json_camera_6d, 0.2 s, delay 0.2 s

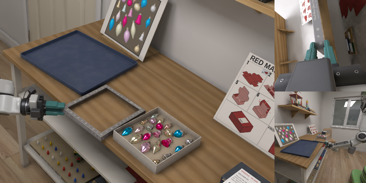R -298 68 1701, 100 6 6, -8 80 59, 21. Base. Camera 1087, 9 -81 -59
{"arm": {"position": [-0.298, 0.068, 1.701], "rotation": [0.017, 0.591, -0.806, -0.085, 0.805, 0.588], "gripper": 0.021}, "base": [0.000, 0.000, 0.000]}

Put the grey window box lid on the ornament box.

{"arm": {"position": [-0.294, 0.037, 1.678], "rotation": [0.017, 0.592, -0.806, -0.089, 0.803, 0.589], "gripper": 0.017}, "base": [0.000, 0.000, 0.000]}
